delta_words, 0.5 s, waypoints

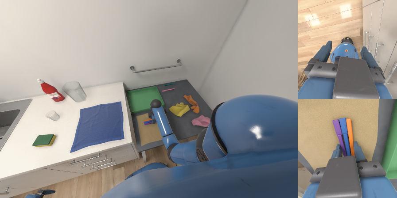R 34 781 415, -7 100 -2, -26 0 97, 40. L -560 774 -93, 0 100 0, 12 0 99, 94. Base. Head -25 50. Camera 1578, 0 77 64, 100 0 0

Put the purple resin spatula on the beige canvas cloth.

R down 1 open 15 L right 0 B500500500 E501501
